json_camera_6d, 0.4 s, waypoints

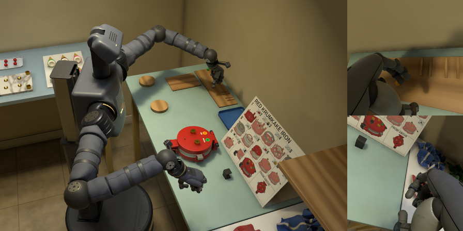R 69 281 1374, -4 75 66, 99 -6 13, 12, tips 18 28 107, 17 66 108, 7 43 74, -10 40 66, -21 39 59. L 249 -185 2066, -10 86 51, -57 37 -74, 42, tips 15 -18 125, 24 -75 126, 7 -76 125, -10 -40 66, -21 -39 59. Base. Camera 1295, 4 -75 -66
{"right": {"position": [0.069, 0.281, 1.374], "rotation": [-0.138, -0.662, 0.736, 0.990, -0.064, 0.128], "gripper": 0.012, "thumb": [0.018, 0.028, 0.107], "index": [0.017, 0.066, 0.108], "middle": [0.007, 0.043, 0.074], "ring": [-0.010, 0.040, 0.066], "little": [-0.021, 0.039, 0.059]}, "left": {"position": [0.249, -0.185, 2.066], "rotation": [0.819, 0.359, -0.448, -0.566, 0.373, -0.735], "gripper": 0.042, "thumb": [0.015, -0.018, 0.125], "index": [0.024, -0.075, 0.126], "middle": [0.007, -0.076, 0.125], "ring": [-0.010, -0.040, 0.066], "little": [-0.021, -0.039, 0.059]}, "base": [0.000, 0.000, 0.000]}

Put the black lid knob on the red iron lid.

{"right": {"position": [0.069, 0.280, 1.374], "rotation": [-0.138, -0.662, 0.736, 0.990, -0.064, 0.129], "gripper": 0.012, "thumb": [0.018, 0.027, 0.107], "index": [0.018, 0.067, 0.108], "middle": [0.007, 0.043, 0.073], "ring": [-0.010, 0.040, 0.066], "little": [-0.021, 0.038, 0.059]}, "left": {"position": [0.270, -0.261, 2.161], "rotation": [0.908, 0.302, -0.292, -0.418, 0.589, -0.691], "gripper": 0.043, "thumb": [0.015, -0.018, 0.125], "index": [0.024, -0.075, 0.126], "middle": [0.006, -0.076, 0.125], "ring": [-0.010, -0.040, 0.066], "little": [-0.021, -0.039, 0.059]}, "base": [0.000, 0.000, 0.000]}
